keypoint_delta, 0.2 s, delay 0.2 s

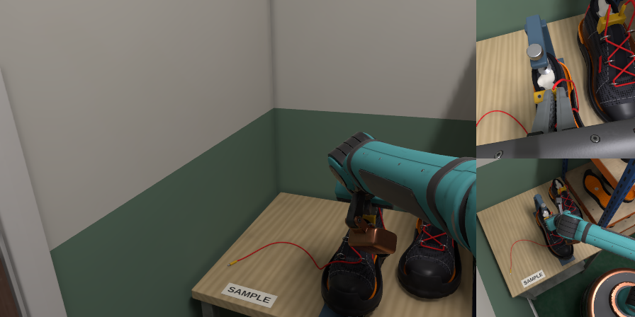R 262 456 821, 31 75 58, 89 0 -46, 5. Camera 615, -2 36 93, 100 7 0

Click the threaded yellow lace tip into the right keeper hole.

R501510501502502495494502500
